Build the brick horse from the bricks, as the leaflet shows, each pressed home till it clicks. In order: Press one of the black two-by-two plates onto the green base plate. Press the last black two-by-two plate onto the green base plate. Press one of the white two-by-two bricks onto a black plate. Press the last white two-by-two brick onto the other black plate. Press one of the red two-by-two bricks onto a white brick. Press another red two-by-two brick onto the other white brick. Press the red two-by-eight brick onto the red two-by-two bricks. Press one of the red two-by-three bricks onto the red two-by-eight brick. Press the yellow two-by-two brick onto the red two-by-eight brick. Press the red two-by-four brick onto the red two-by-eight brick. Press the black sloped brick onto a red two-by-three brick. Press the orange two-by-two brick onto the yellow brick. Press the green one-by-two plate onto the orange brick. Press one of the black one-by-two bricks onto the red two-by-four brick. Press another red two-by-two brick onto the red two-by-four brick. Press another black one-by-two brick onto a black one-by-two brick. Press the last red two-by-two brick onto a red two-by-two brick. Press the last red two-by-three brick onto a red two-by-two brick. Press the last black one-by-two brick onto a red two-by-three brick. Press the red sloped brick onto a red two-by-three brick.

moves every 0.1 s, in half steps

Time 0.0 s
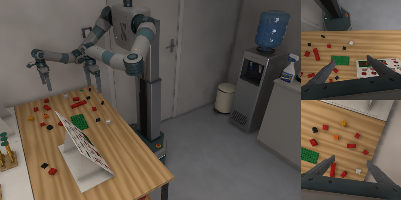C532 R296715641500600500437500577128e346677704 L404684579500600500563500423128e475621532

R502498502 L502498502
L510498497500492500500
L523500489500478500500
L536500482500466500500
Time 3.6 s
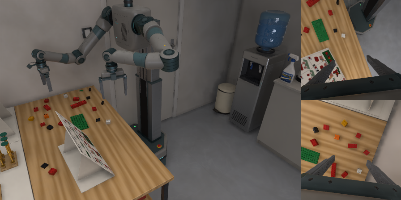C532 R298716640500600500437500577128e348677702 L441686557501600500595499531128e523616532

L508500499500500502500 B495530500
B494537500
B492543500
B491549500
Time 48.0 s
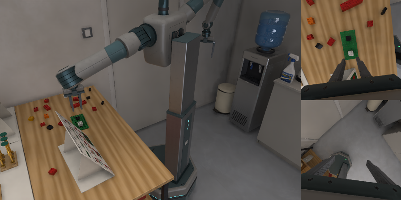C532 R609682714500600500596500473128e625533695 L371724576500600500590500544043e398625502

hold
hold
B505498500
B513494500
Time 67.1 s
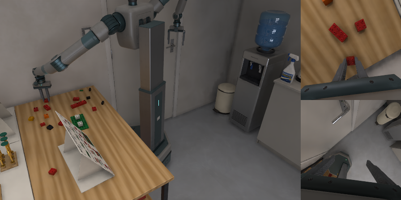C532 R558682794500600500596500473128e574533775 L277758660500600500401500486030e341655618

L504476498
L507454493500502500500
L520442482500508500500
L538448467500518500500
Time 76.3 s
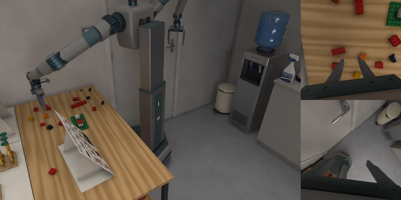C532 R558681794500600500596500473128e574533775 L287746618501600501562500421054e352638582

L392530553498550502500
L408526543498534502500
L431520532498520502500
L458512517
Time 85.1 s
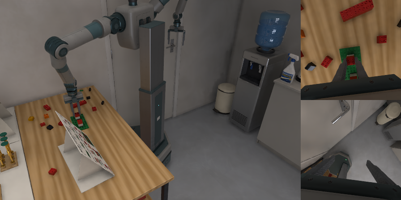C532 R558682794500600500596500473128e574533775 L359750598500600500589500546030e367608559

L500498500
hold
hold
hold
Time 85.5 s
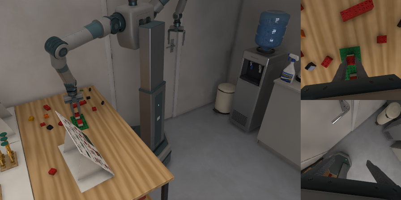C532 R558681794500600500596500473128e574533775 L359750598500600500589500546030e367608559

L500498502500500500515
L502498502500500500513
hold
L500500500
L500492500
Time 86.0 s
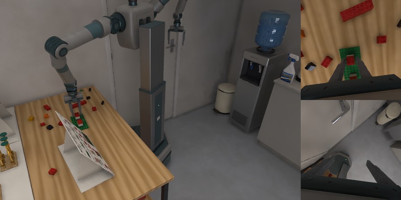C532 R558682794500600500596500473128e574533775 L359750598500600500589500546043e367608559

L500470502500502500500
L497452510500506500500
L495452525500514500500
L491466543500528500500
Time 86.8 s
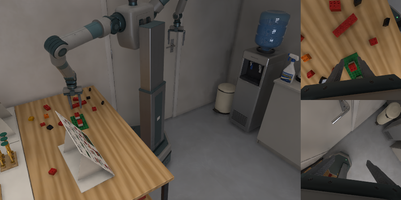C532 R558682794500600500596500473128e574533775 L356743611500600500599500511054e366608560

L477516597500584500500
L476520600500586500500
L476526600500586500500
L475528598500584500500
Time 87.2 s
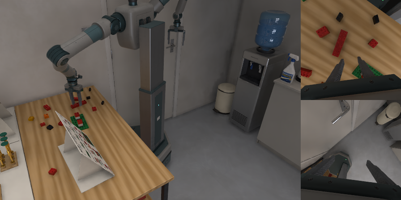C532 R558682794500600500596500473128e574533775 L353745625500600500595500468054e364623564

L479530593500578500500
L482528585500566500500
L484524568500548500500
L488518552500530500500
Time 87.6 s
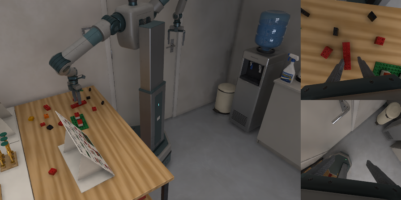C532 R558682794500600500596500473128e574533775 L349751642500600500571500429054e361637572

L493510529500516500500
hold
hold
L500500500
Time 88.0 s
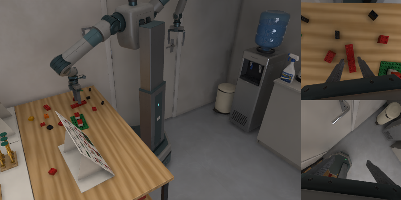C532 R558682794500600500596500473128e574533775 L348752646500600500565500424054e360640575

hold
hold
L502512500
L502528500500500502500
L502534498
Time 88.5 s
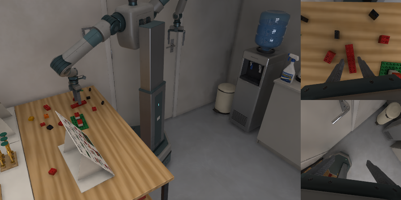C532 R558682794500600500596500473128e574533775 L348754646500600500565500424054e360641575

L500528498
L500516500
L500508500
hold
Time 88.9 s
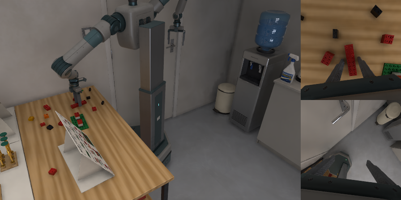C532 R558682794500600500596500473128e574533775 L348758646500600500565500424054e361644576

hold
hold
L502498500500500500460
L502498500500500500460
L502498500500500500460
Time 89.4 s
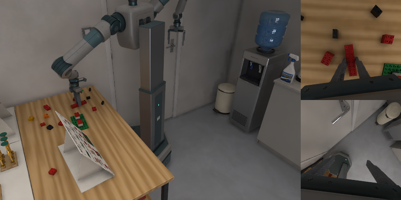C532 R558682794500600500596500473128e574533775 L348758646499600500565500424031e361644576

L500500500500500500490
L500490498500500500490
L502466496500498500490
L505446487500494500500
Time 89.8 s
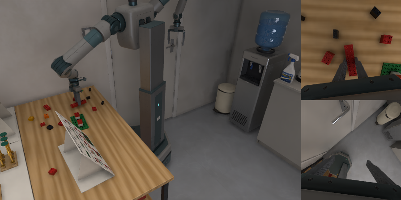C532 R558682794500600500596500473128e574533775 L348755645499600500566501425030e361643576

L510442469500484500500
L518448446500470500500
L525456419500450500500
L531458402500434500500
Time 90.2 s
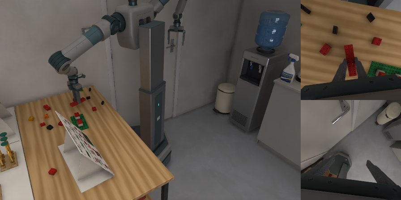C532 R558682794500600500596500473128e574533775 L351748638499600500576501436030e362632569

L535462389500422500500
L536464383500418500500
L536468381502416500500
L536474381502414498500
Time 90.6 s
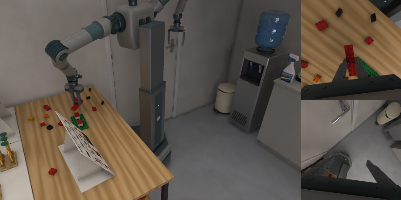C532 R558682794500600500596500473128e574533775 L357741616499600500598501483030e365613561

L536480381502414498500
L536486383500416498500
L535490389500424500500
L530496400498436500500
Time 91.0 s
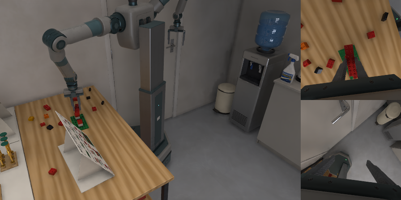C532 R558682794500600500596500473128e574533775 L362739597500600500596500530030e366597559

L525504419498454500500
L519512441498472500500
L510516467500486500500
L505514487
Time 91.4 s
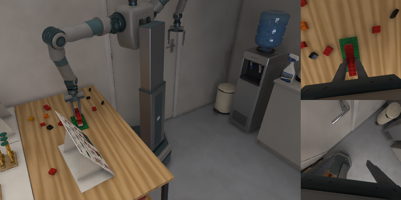C532 R558682794500600500596500473128e574533775 L365741587500600500589500545030e367594559

hold
hold
L500500500
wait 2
L500504502
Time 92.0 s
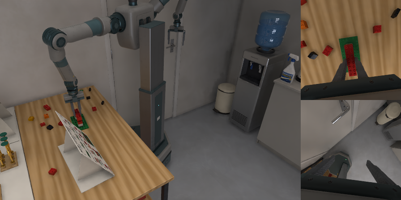C532 R558682794500600500596500473128e574533775 L365742587500600500589500545030e367595559

L500510502500498500500
L500510502
hold
hold
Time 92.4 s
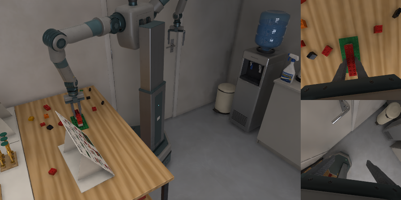C532 R558682794500600500596500473128e574533775 L365744587500600500589500546030e367596559

L500500502
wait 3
L500500500
L500502500500502500500
hold
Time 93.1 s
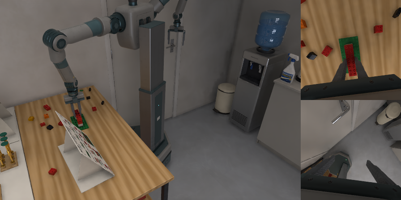C532 R558682794500600500596500473128e574533775 L365744587500600500589500546030e367597559

L500504502
L500506502
L500510502
L500522500
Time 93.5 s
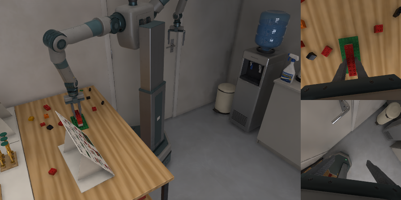C532 R558682794500600500596500473128e574533775 L365745587500600500589500545030e367598559

L500534500
L500536500
L500528500
L500518500
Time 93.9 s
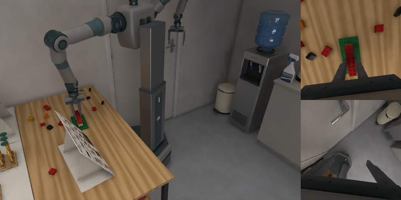C532 R559682794499600500596501473128e574533775 L365746587499600500589501545030e367599559

L500506500
L500504500
hold
hold
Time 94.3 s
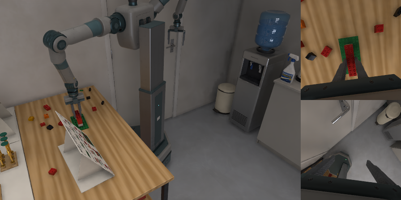C532 R558682794500600500596500473128e574533775 L365746587500600500589500545030e367599559

hold
L500498500
hold
hold
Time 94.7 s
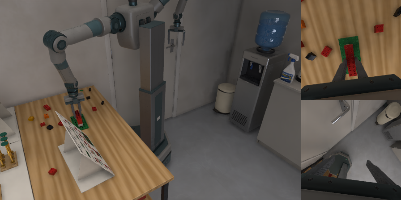C532 R558682794500600500596500473128e574533775 L365746587500600500589500545030e367599559

hold
L500500502500500500514
L500500502500500500513
hold
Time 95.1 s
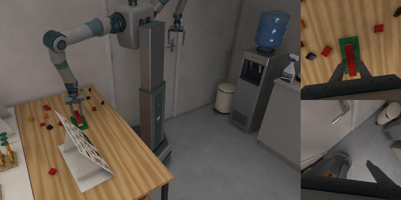C532 R558681794500600500596500473128e574533775 L365746587500600500589500545043e367599559

hold
L500498500
L500480502
L500458504
L496448517500506500500
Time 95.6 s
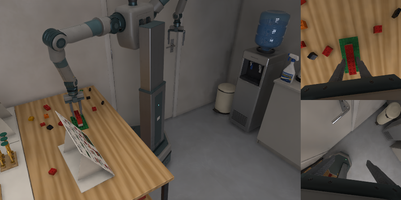C532 R558681794500600500596500473128e574533775 L365742587500600500589500545043e367596559

L490454531500514500500
L482470554500532500500
L475484574500550500511
L466496591500566500500
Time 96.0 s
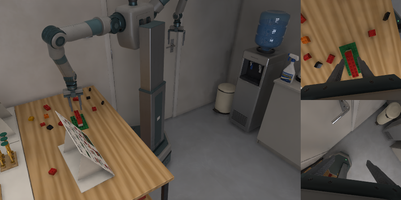C532 R558682794500600500596500473128e574533775 L361737597499600500596501527054e366593559

L462502601500578498500
L460504605500582500500
L461506609500586500500
L461510609500586500500
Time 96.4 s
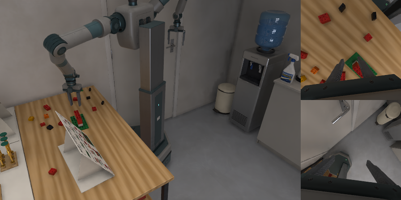C532 R558681794500600500596500473128e574533775 L355738614500600500598500479054e366604560

L459514610500586500500
L459518610500586500500
L459520610500586500500
L459524610500586500500
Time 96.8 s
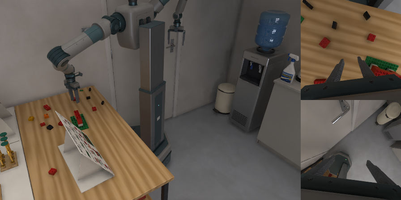C532 R558682794500600500596500473128e574533775 L348741633500600500576500435054e364623564

L459528610500586500500
L459532610500586500500
L461534609500586502500
L462536603500582502500
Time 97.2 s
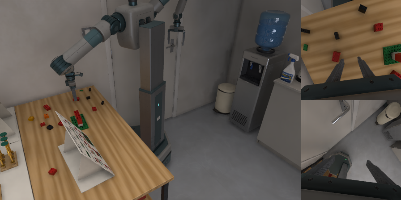C532 R558682794500600500596500473128e574533775 L342747651500600500535500406054e360641575

L463534597500572502500
L470530582500554500500
L476522565500534500500
L485514542
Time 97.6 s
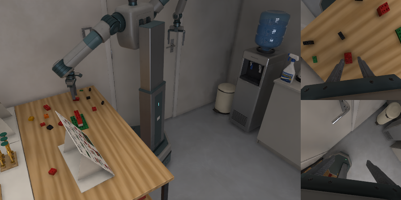C532 R558682794500600500596500473128e574533775 L336752665501600500506500400054e356652588

L492506521500506502500
L499502506
hold
hold
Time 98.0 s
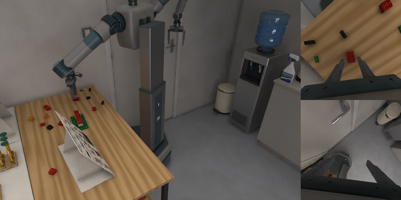C532 R558682794500600500596500473128e574533775 L336753666500600500504500400054e355654590

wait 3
L502500498
hold
hold
L502498498
hold
hold
L500514498
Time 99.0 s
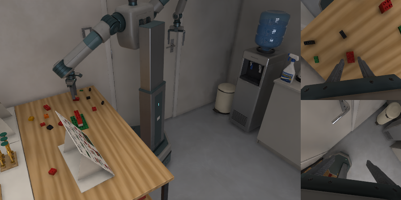C532 R558682794500600500596500473128e574533775 L336753666500600500504500400054e355653590

L500530498
L502534500
L502526500
L502514500
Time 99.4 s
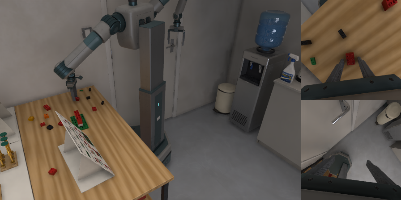C532 R558682794500600500596500473128e574533775 L336758666500600500504500400054e356656591

hold
hold
hold
L500498500500500500460
L500498500500500500460
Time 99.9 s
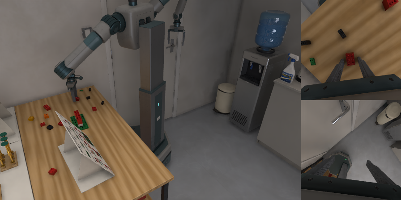C532 R558682794500600500596500473128e574533775 L336758666500600500504500400043e356656592

L500498500500500500460
L500498498500500500490
L502494498500500500490
L502474496500500500490
L505452489500502500500
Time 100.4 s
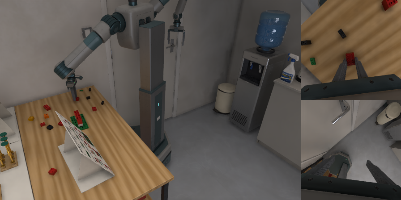C532 R558682794500600500596500473128e574533775 L336758666500600500504500400030e356656591

L513442470500508500500
L524444447500514500500
L535450419500526500500
L542454398500536500500
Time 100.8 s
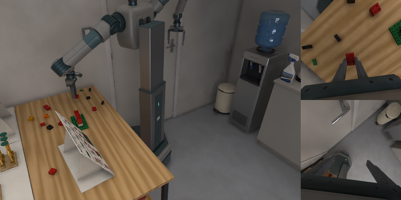C532 R558682794500600500596500473128e574533775 L339748659499600500497500400030e356647583

L547456388500542498500
L549458383500544498500
L549462383500546498500
L549466383500546498500
